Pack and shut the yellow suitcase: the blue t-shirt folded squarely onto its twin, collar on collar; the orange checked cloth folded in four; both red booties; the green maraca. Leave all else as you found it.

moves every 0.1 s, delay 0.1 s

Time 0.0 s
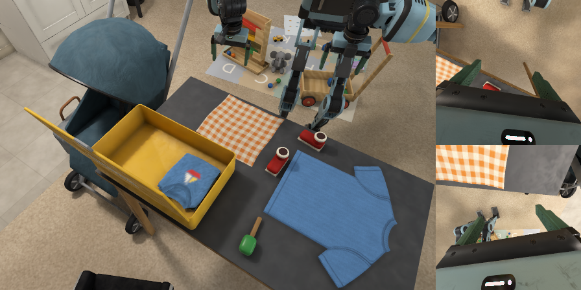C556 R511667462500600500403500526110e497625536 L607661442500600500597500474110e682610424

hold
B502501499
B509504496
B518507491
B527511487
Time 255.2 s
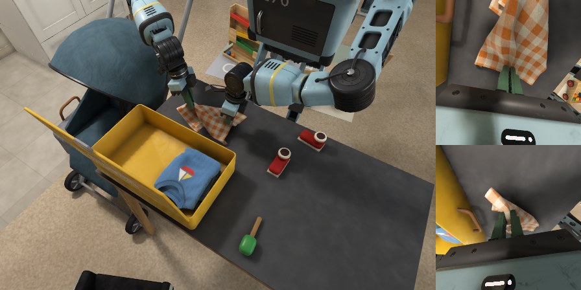C556 R476686423526594478534512593011e431606500 L510692409488599504540501592002e578611368

R503494498499502501500 L504489493501502504500
R504493498 L504488493501502505500
R503493497 L505488492501502505500
R503492497499501500500 L506488492500502505500
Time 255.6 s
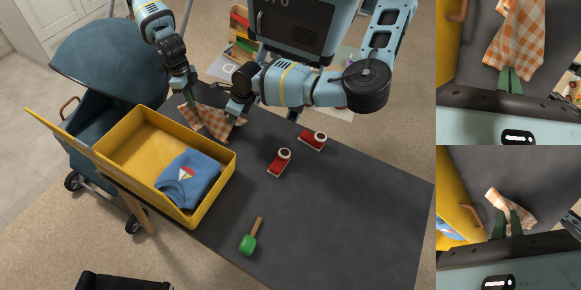C556 R478683422525594476536514592011e431606500 L512687406481598506543503590002e584608364

R504491497499502501500 L506487492500503504500
R505491496499502501500 L506486492499503503500
R505491495499502501500 L505485491498502502500
R505490495499503502500 L505486491497501501500
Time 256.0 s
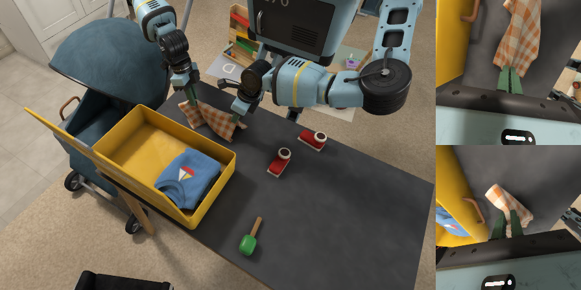C556 R479680420524594474538516591011e430605499 L514681403476597507546506589002e590605360

R505489495499503502500 L505486491497502501500
R505488495499502501500 L505486491497502501500
R505488495500502501500e499494492 L505486491498502501500
R506488494500502502500 L505486491498502501500
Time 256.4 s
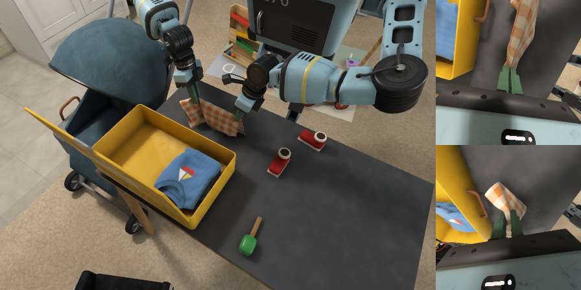C556 R481675418520594472541518590011e430605497 L516675399474596503548510587002e594600358

R506488495499502502500 L505486492497502502500e508487496
R506488494499502501500 L505487492
R505489494499502501500 L505488492498501501500
R505489495499502502500 L504489493498502501500
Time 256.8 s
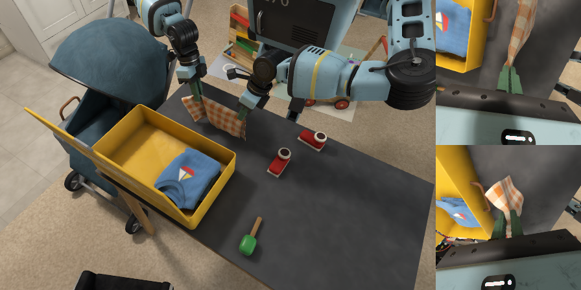C556 R484669416517594471543520588011e430603493 L518669395471596501550514585002e598595356

R505488495499502502500 L504488493497502501500
R505489494 L504489494497501501500
R504491495500501501500 L503491494498501501500
R504492496500502501500 L502492494499501501500
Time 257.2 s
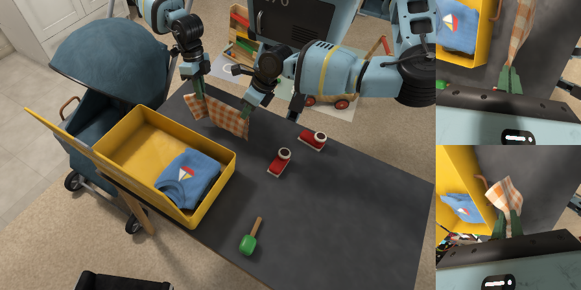C556 R486665413514594469545522587011e431602490 L520664392470595498552518584002e601592355

R504492496 L502492495499501501500
R504492496499501501500 L502493496
L501496498499501500500
hold
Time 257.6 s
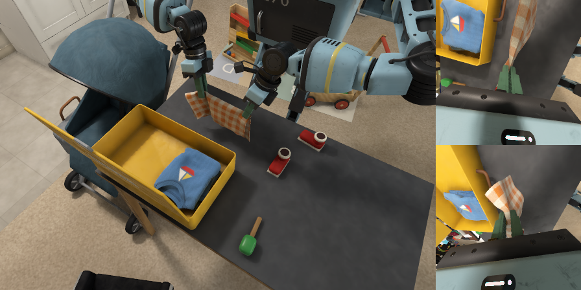C556 R488661411512594468547523586011e431601487 L521661390469595497552520583002e603590354

hold
hold
hold
hold
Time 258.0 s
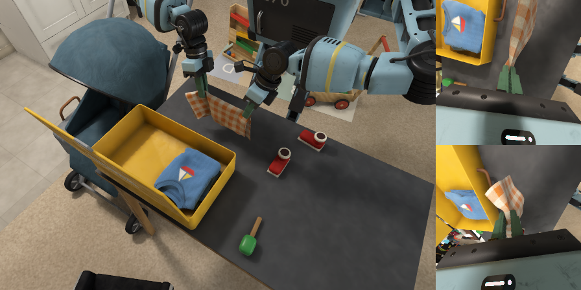C556 R488661411512594468547523585011e431601487 L521660390469595496553521582002e603589354

hold
hold
hold
hold
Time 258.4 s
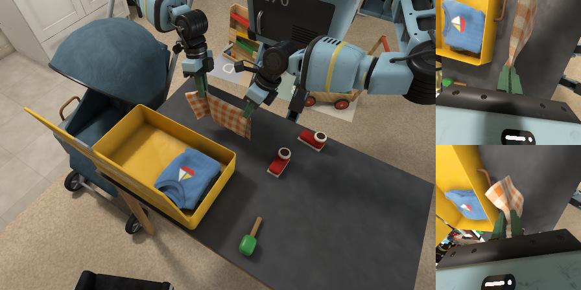C556 R488661411512594468547523585011e431601487 L521660390469595496553521582002e603589354

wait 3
R499500499 L500500499
R498502496501499501500 L498503496
R496505493501498502500 L496506493500500501500
R495508492501498503500 L495508492
R495509492501498503500 L495508492
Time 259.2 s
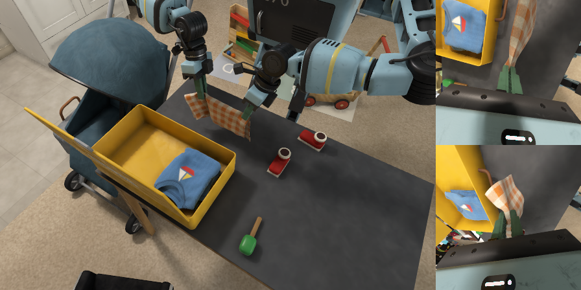C556 R487662410511594469545523586011e432601485 L520662388468595496553521582002e603590354

R495509493501497503500 L495509492500500501500
R495510493501497503500 L496510493
R496511494501496504500 L497512493501500501500
R497512495501496505500e503500491 L497513495
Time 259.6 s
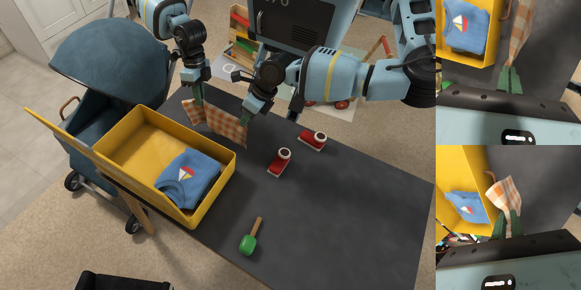C556 R484666406508595471541523588011e433603482 L518666385467594497553521582002e603593355

R498514497501497504500e503501491 L498514497500500501500
R499514499501497503500 L499514500500501501500e499506501
R501516503 L502516503e500507501
R504516506 L503516505500500501500e500509502
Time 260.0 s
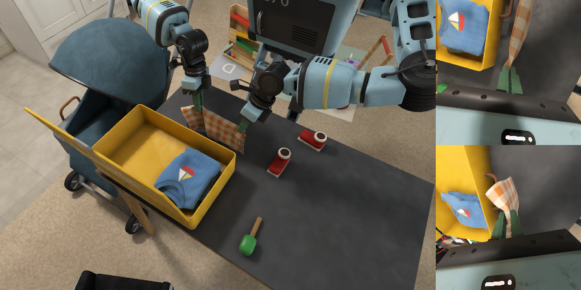C556 R484672405504596473534524591011e434604479 L517672384466594498553521582002e603596355

R506518510 L506519510
R507518511 L507518512
R507518512 L508518512
R508518512 L507518512
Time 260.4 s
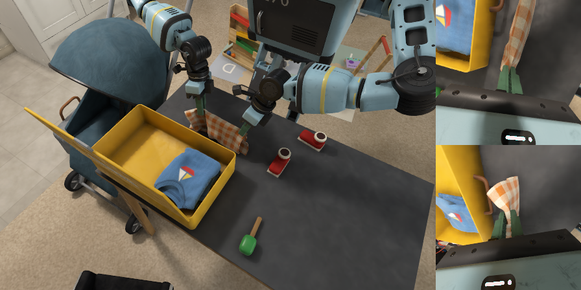C556 R486679409504596473534524591011e435608480 L519679387466594498553521582002e603601356

R508518512 L507518512
R507518512 L508518512
R507517512 L508517512
R508515512e505518510 L507516512
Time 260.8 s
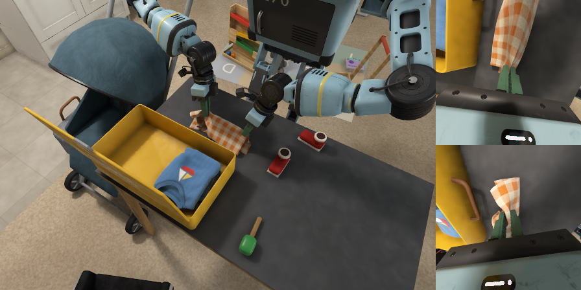C556 R489687414504596474534524591011e436613482 L523687392466594498553521582002e604607358

R508513512e506522513 L507514511
R507512511e506520514 L507512510e499507503
R506510509e506515511 L507510510
R505509508e505512509 L505508509
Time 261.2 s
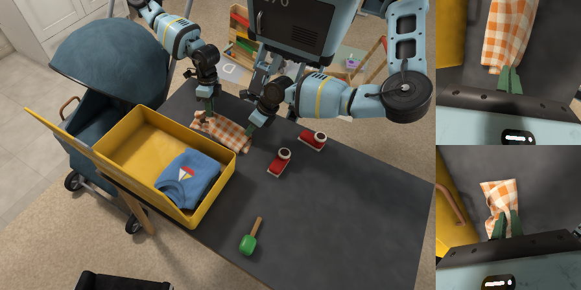C556 R492694419504596474534524591011e439621487 L526693397466594498552521582002e605612359

R505508508e504511509 L505508508
R505506508e504510508 L505507508
R504505507e504508508 L504505507
R504505506e504508508 L504505506
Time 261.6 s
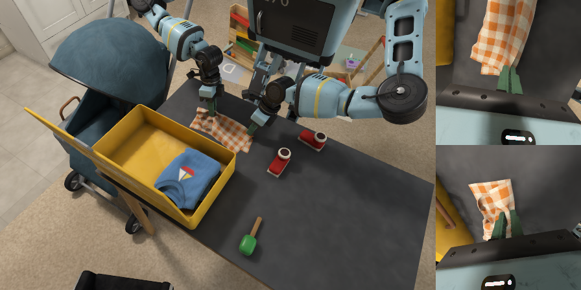C556 R495697422503596474534524591011e441626491 L528697401465594498553521582002e605615360

R503503505e504508507 L503504505
R503503505e503507506 L503503505
hold
hold
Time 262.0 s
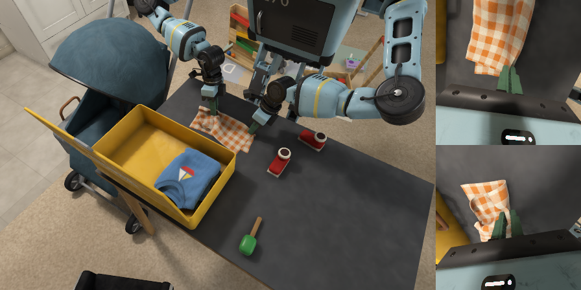C556 R496699425504596474534524591011e442629494 L530698403465594498553521582002e605617361

hold
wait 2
L502501502499502499500
L503502505498503498500
L504503507497504498500
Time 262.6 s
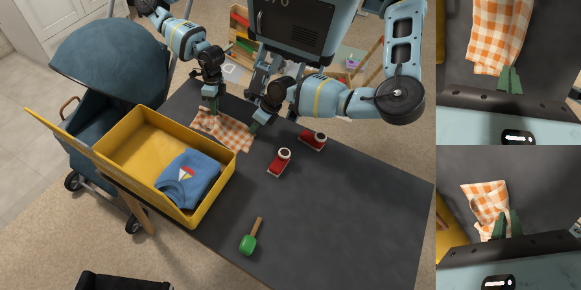C556 R496699425503596474534524591011e442629494 L530699404466594498554521582002e605617361

L504503507497504498500
L504502506
R500500500500500500513 L503500505499501499518
L502500503
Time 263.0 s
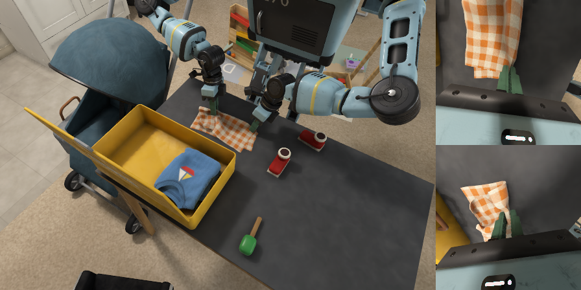C556 R496699425503596474534524591011e442629494 L532700406468595496558523578002e603617362

hold
hold
hold
R501499501 L500499500
R501498501 L501497501
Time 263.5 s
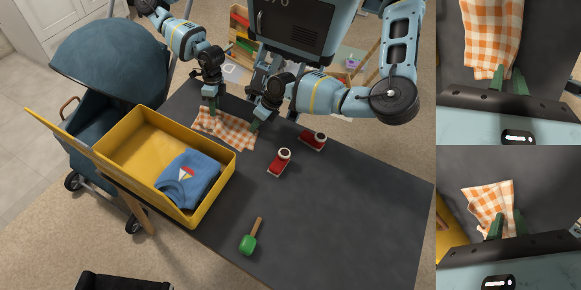C556 R496699425503596474534524591024e442629494 L532700407469595496558523578020e603618362

R501495502 L501494502
R501492502500500500503e501502505 L502492503500500500503
R500491502500498501500 L502490502
R500492501500495501504 L501489501501499500500
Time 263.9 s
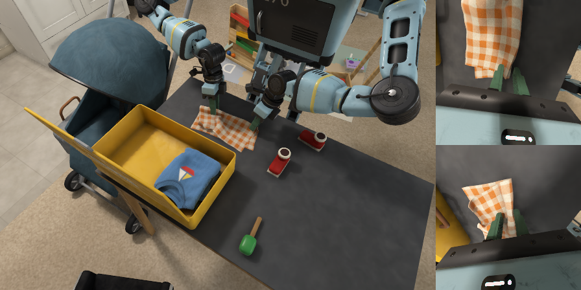C556 R497696426503596474534524591025e442629495 L533697408469595496558523578023e603617361

R499491500501493502500 L501489499
R498490500501493502503 L501488499501499499506
R498489500501493502500 L502486498
R498488500501492503504 L503485497501499500505
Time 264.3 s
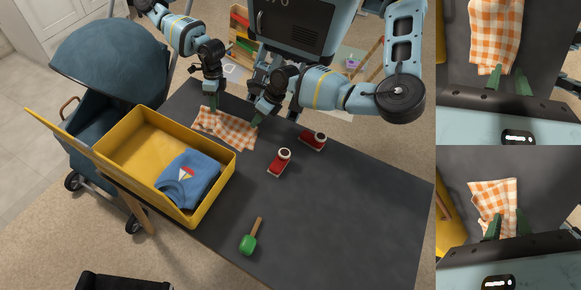C556 R496692426503597475525524594032e441628494 L533692408469595497557522579029e604614360

R498488500501491503500 L505485496502499500500
R498489499501490503504 L506485496502499499505e506487494
R497492499501489503500 L506485495e506486494
R496494499501489503500 L507487494501499499503e508488495
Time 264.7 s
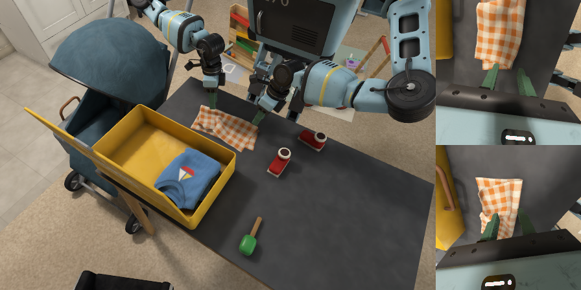C556 R495687426503597476511523597040e439624493 L535685406470595498556520580039e607610358

R496497499502487503500 L508487492501498498500
R497499499503484502505 L509488491500498497500
R496500498503483502500e496490493 L511488489500498496500
R495500498503483503503e497490492 L513489486500498496504
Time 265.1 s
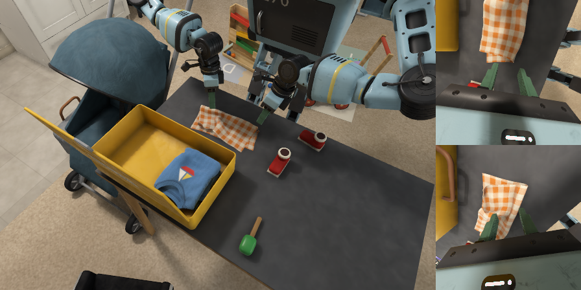C556 R494686425503598480490520597045e438621490 L539680403472596498555517582042e610604356

R496500498503482503500e498491492 L516489483499498496500
R496501498503482502500 L518489480499497496503
R495500497503482502500 L520489478500497496500
R495501497503482503505 L521490476500498496500
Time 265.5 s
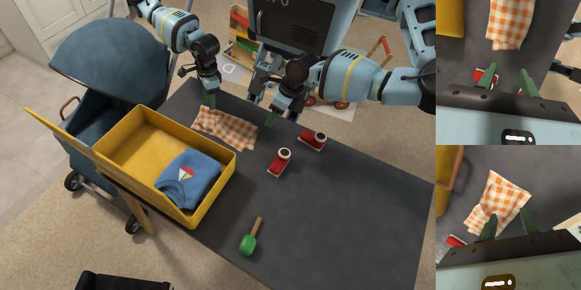C556 R492686424504599485464516592048e437617487 L545675396478597496553515583049e617598354

R495501496503482503500 L522491474499498496500
R494501496503483502500 L523491472499497496504
R495501496503483502500 L524492470500497496500e528484503
R495502496503484502504 L525494470500498496500e528485504
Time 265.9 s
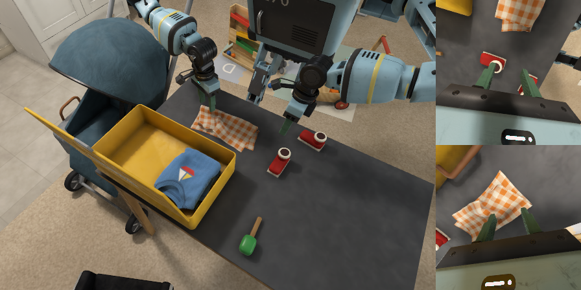C556 R489686423504599491440510580053e437615484 L555671384484599495551513585053e629592354

R495501496502485502500 L525494470499498497500e528488506
R495501496502486502500 L525495470499498497504
R495501496502486502500 L524496471499498496500
R495503496502487502504 L524498472500498496500
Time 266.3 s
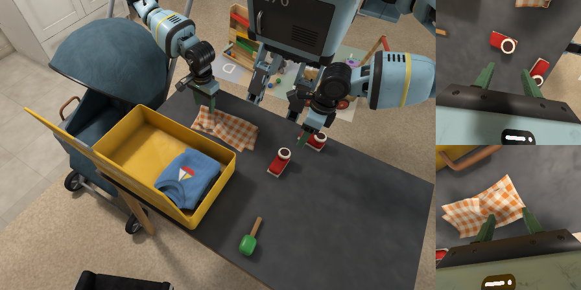C556 R487687421503600495423505564057e437613480 L565668371489599494548511587057e642587357

R496503496502488502500e501495491 L522498474
R496502497502489502500 L520498475499499498500
R497501497502491501500 L519499477499499497500
R497501497501492501500 L516499481500499498503
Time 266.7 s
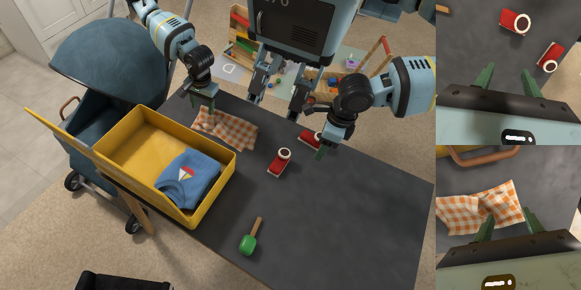C556 R485688420501600499412501548061e437612477 L575667359493600493547509588057e651585360

R498501498 L509499489500499499500
hold
hold
hold
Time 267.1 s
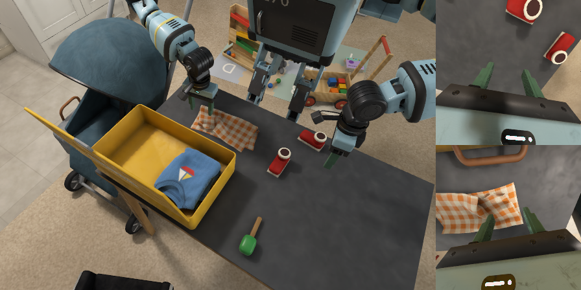C556 R485688419500600500409500542061e438611476 L579667354495600493546509588060e654585361

hold
hold
R505501495
R510501490
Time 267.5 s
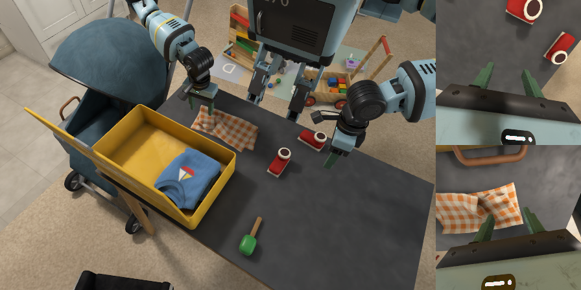C556 R485688419500600500409500542061e438611476 L579667354495600493546509588060e654585361

R513502486
R514503484500501500497
R515505484
R514506485500501500500
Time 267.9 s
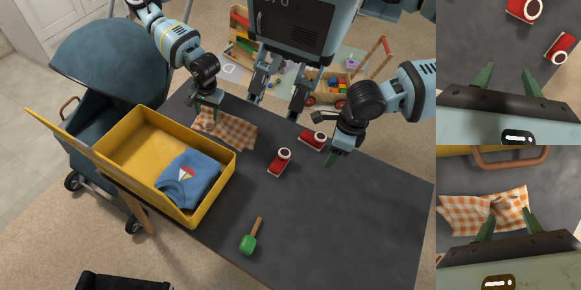C556 R491689412500600500410500543058e441613470 L579667354495600493546509588060e654585361

R513507487500501500500
R511508489500501500500e511503486
R508509492500501500500
R505509495500501500497
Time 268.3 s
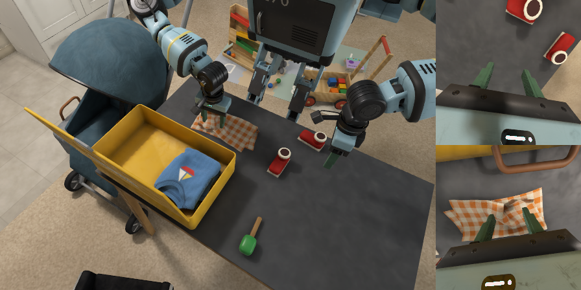C556 R496693407500600500410500544058e446616463 L579667354495600493546509588060e654585361

R503511498 L500501500
R501511499
R501511499
R501511500
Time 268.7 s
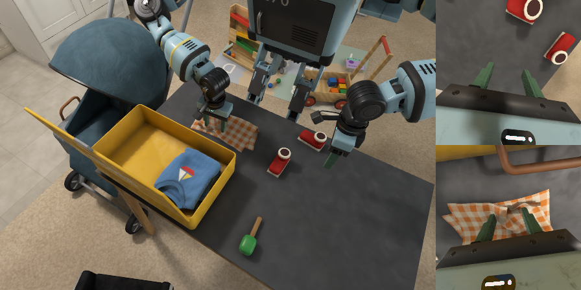C556 R497697406500600500411500545055e449618461 L579667354495600493546509588060e654585361

R500511500
R500509500
R500505500
R500503500500500500507
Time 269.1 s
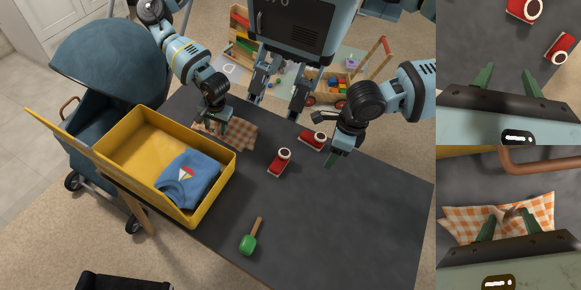C556 R497701406500600500411500545055e450620461 L579667354495600493546509588060e654585361

hold
R500503501500500500507
hold
R499503501500500500506
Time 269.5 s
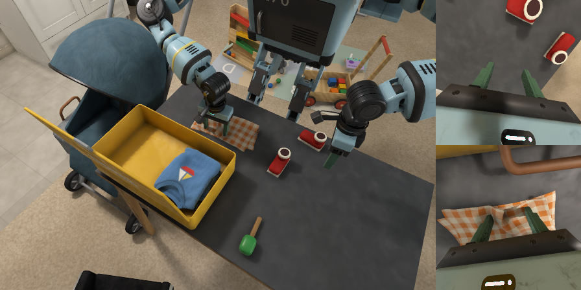C556 R497701406500600500411500545068e450621461 L579667354495600493546509588060e654585361

hold
R499503501501500500507
hold
R498503501500501500506
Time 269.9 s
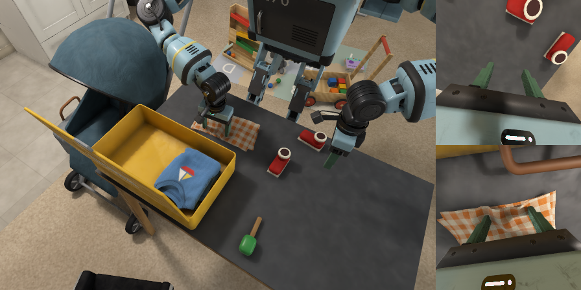C556 R497701406500600500410500544080e450621461 L579667354495600493546509588060e654585361

hold
R499503501500500500507
hold
R499503501501500500507
